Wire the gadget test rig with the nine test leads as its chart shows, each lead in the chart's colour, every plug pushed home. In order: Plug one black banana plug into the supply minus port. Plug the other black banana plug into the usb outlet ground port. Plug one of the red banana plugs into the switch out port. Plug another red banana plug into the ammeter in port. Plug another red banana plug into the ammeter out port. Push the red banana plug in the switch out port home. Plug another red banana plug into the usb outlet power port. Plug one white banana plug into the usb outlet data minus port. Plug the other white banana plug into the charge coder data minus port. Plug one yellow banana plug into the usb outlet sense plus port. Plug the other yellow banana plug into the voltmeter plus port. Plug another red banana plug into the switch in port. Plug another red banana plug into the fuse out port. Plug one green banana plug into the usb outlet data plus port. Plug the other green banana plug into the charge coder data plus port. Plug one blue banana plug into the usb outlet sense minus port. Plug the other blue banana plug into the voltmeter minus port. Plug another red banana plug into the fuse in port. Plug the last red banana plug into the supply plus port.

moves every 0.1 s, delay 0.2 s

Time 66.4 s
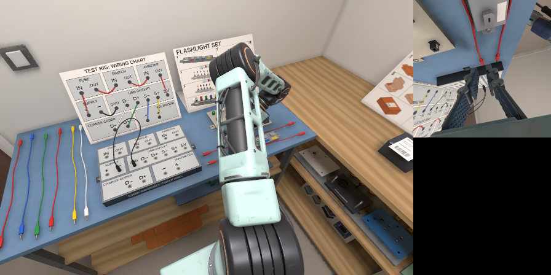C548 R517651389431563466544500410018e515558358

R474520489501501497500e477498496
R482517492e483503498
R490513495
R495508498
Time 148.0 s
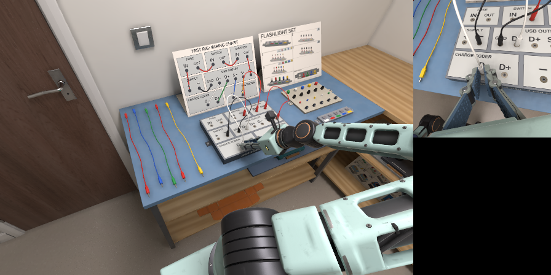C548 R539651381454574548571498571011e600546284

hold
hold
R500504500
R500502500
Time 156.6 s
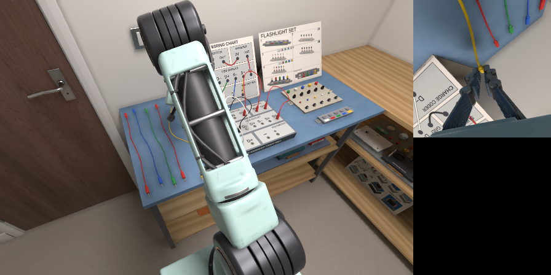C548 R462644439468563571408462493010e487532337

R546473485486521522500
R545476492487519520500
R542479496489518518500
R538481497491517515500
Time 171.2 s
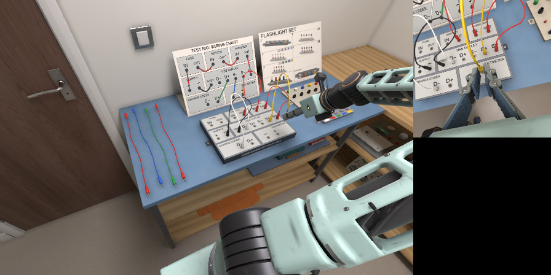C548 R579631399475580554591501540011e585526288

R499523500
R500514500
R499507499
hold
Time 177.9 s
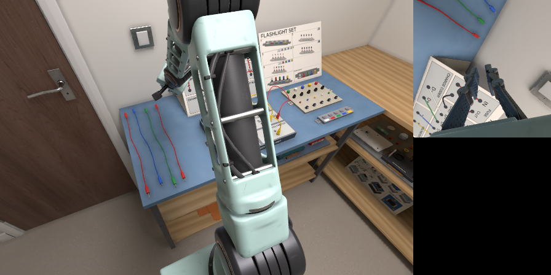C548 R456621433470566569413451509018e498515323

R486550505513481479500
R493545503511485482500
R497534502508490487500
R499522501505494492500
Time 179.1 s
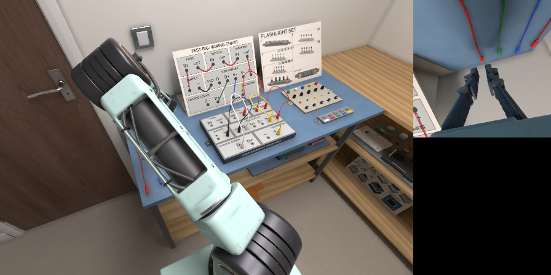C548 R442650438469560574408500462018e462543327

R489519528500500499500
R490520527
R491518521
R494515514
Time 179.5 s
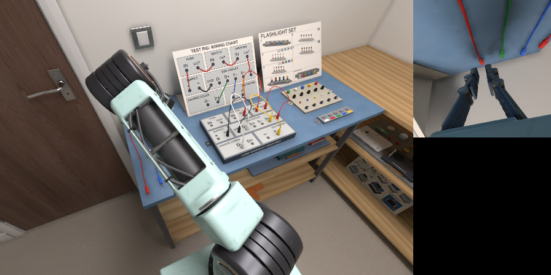C548 R439655445469560574408500462018e463552333

R497511507
R499506503
R499503501500499500491
R499503501500499500482
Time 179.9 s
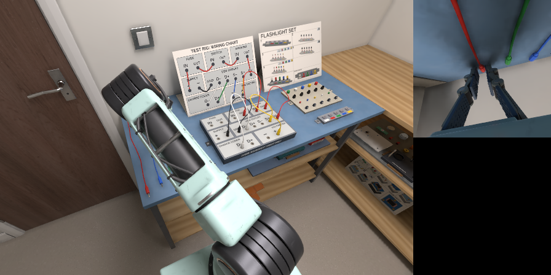C548 R436663453470561574408500462018e463560338

hold
hold
hold
hold
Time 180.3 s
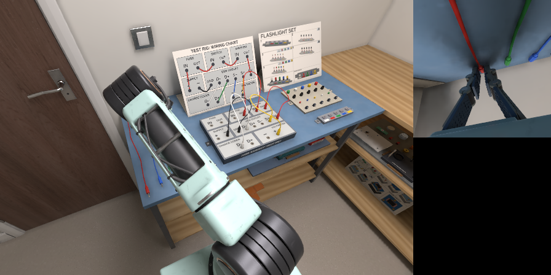C548 R436663454469560574408500461011e463561339

R501497500
R503490499499501501500
R507480496497504505500
R513475492495508509500
R523474487491514515500e529460500
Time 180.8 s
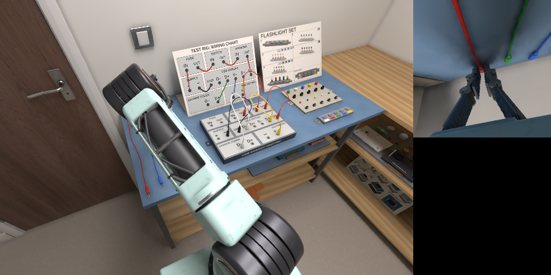C548 R436662454469560574408500461010e464559338

R531474482488519521500
R537474480486522525500
R538477479485524527500
R539477478484525527500
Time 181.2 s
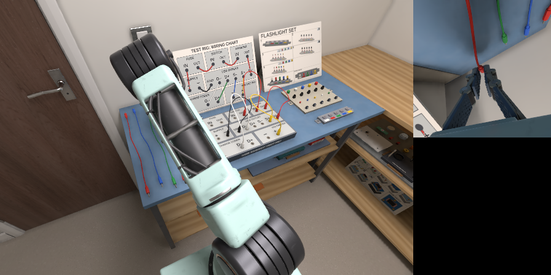C548 R446650448471562573405475483010e475542337

R541476477484525526500
R540476478485525525500
R540477478485526526500
R539477478485526526500
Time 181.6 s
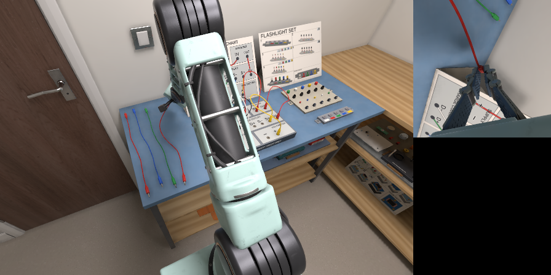C548 R463640439472566569424440526010e496526335

R541477478485527525500
R541477480485528524500
R542477483485528524500
R544476488486528524500
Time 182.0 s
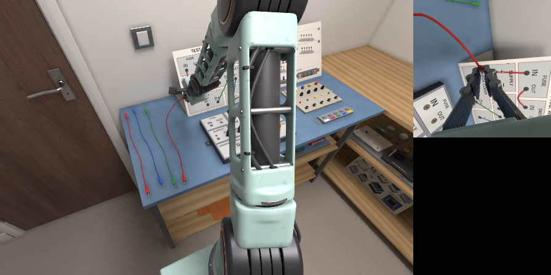C548 R479631430472570566462429559010e519514327

R546476493486529524500
R547477498486529524500
R549478502486530523500e529499482
R551480503487530522500e519499485
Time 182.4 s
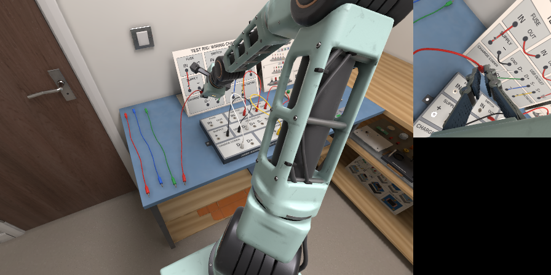C548 R497620424474574562517440578010e540510316

R550485502488529521500e515500488
R548498502489527519500
R540513502491522515500
R525532501493516511500
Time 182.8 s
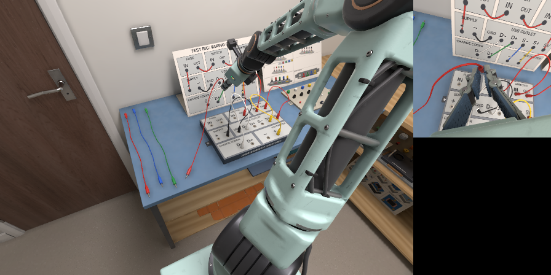C548 R519611424475578558567471568010e550510309

R513546501496512507500
R505551500498508504500
R501548500499505502500
R499542499
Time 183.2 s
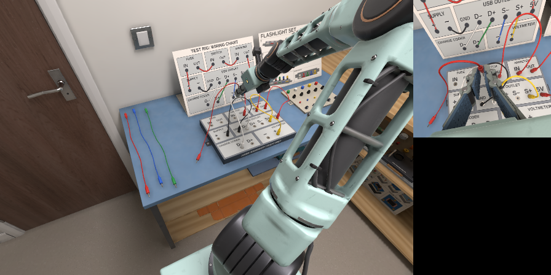C548 R534620425475580555588496547010e557516315

R499534499
R500523500
R500514500499500500500
R500507500
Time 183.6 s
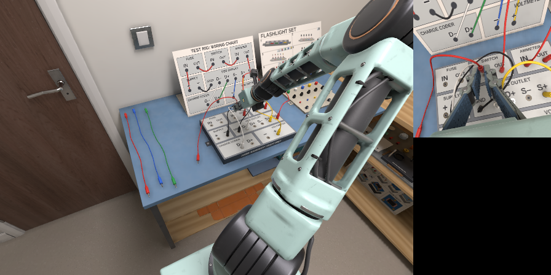C548 R534640424476580555591499541010e562525323

R500501500500500500500
hold
hold
R500500500
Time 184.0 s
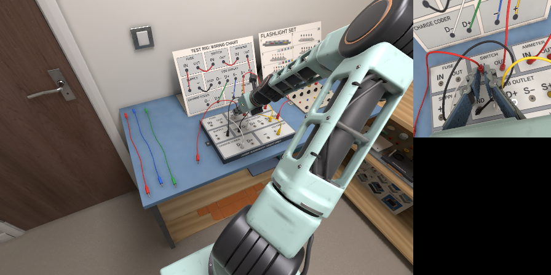C548 R534646424476581554591499541010e563527325

hold
hold
hold
hold
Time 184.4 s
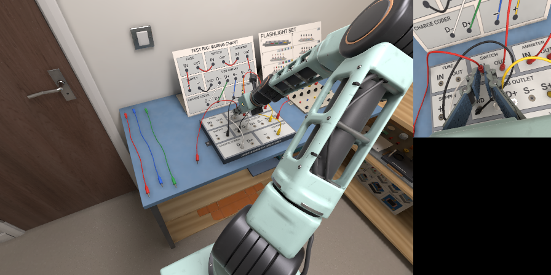C548 R534645424476580554591499541010e563527325

R500492500
R500482500
R499472500
R498468502
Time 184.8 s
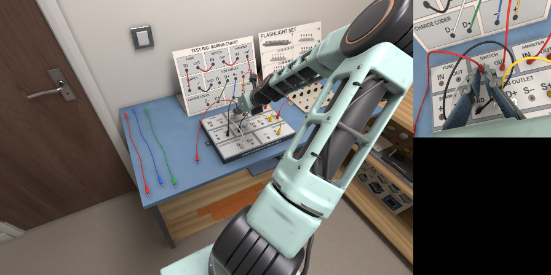C548 R534644424476580555591499541010e563526324

R495475509
R490487517
R488498522
R488503522
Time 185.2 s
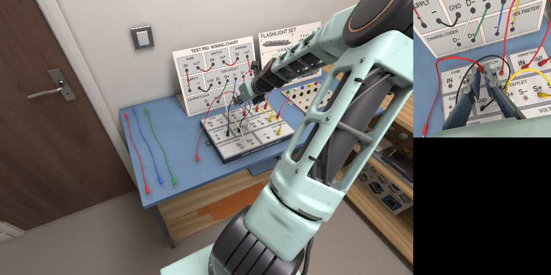C548 R534633425476580555591499541010e558520320

R494507511
R501509499
R507506487
R511504480
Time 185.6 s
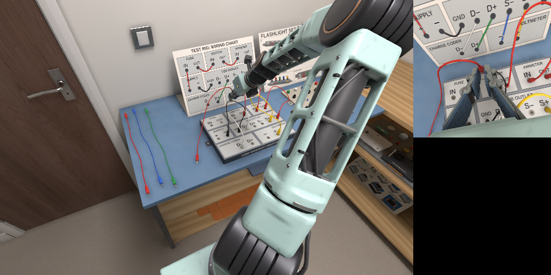C548 R529633434476581554591499541010e554522326

R511505479
R509508484
R505514491
R502520496
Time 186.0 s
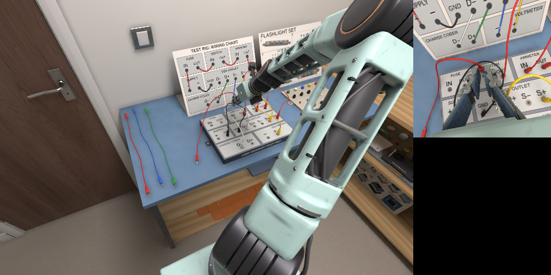C548 R532635428476580555591499541010e559522322

R501521499
R500518500
R500512500
R500506500
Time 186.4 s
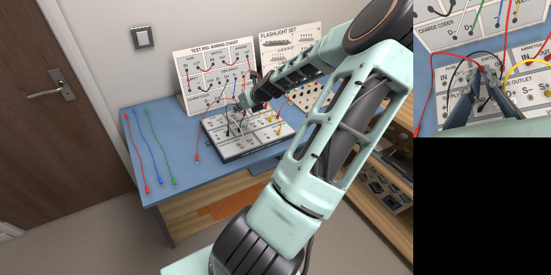C548 R534642424476580554591500541010e563525323

R500502500
hold
hold
R499503500
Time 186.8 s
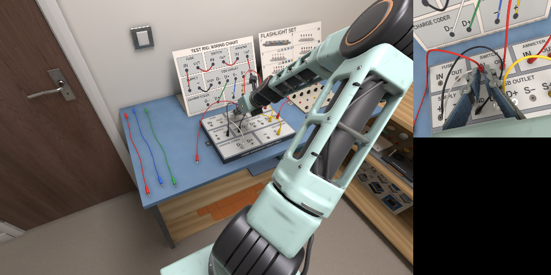C548 R534646424476580555591499541010e564527325

R498505500500499501500
R496504496
R495501491
R492500486
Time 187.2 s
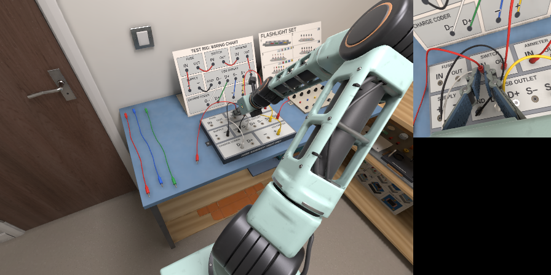C548 R534648424475580554591500542010e564528326

R491500486
R494500491
R498500498
R504499506
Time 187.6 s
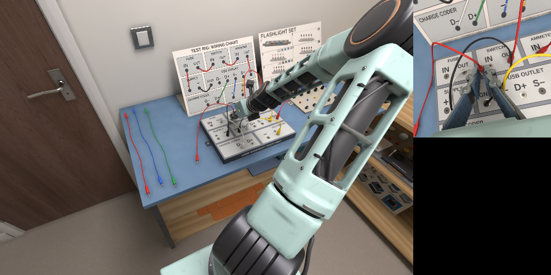C548 R530648419475580555591500542010e564527324

R508497512
R509497513
R507498511
R504499506
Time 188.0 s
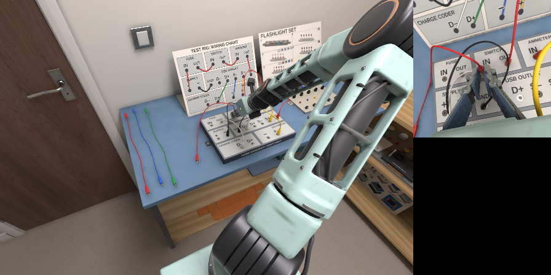C548 R532647422475580554591500542010e564527324

hold
hold
hold
R501500501
R502501502
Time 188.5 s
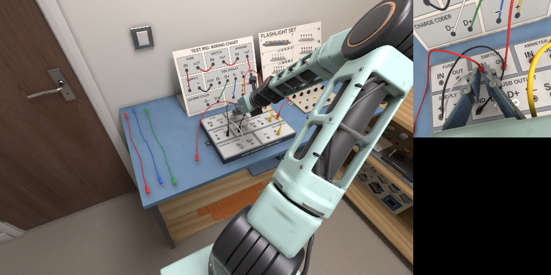C548 R534647424475580554591500542010e565528325

R502502503500500499500
R502502502
R500502500
R499502499
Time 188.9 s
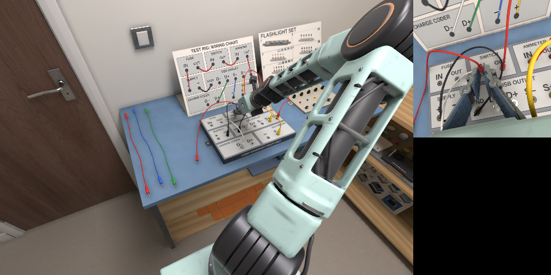C548 R534647425475580554591500542010e564528326

R498501498
R498500497
R499500498
hold
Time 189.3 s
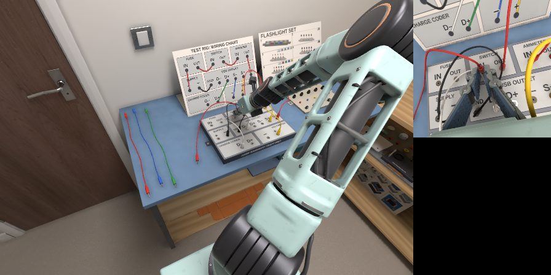C548 R534648425476580554591499542010e564529326

hold
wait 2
R500502500
R500504500
R500507500
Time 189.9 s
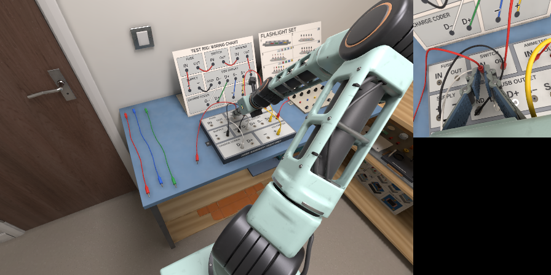C548 R534648424476580554591499542010e564528326

R500510499
R501512499499500500500
R501514499
R501513499498500499500
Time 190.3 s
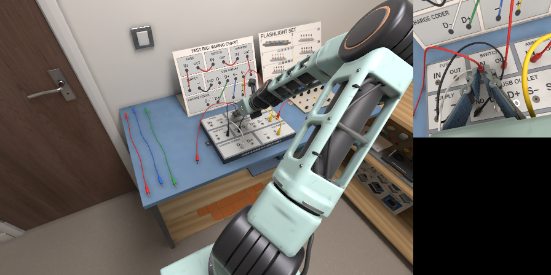C548 R534650424476580555591499542010e565530327

R500515499
hold
hold
hold
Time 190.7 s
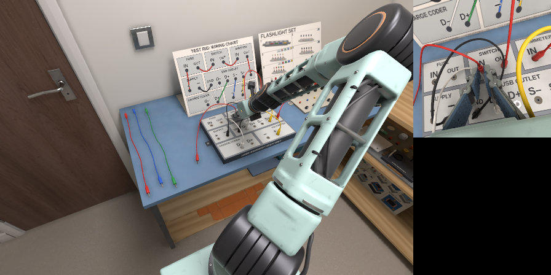C548 R534653425476580555591499542011e566532329

R501506499
R501503499
R500501499
R500500499498500500510
R500499499
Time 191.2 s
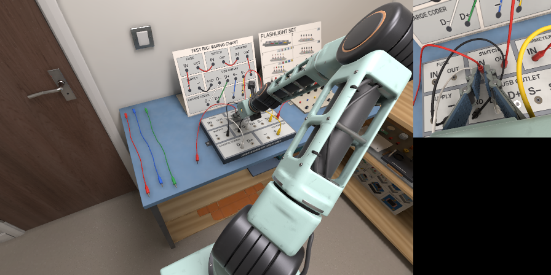C548 R534652424476580554591499542010e565531328

hold
hold
R501500499
R502496497
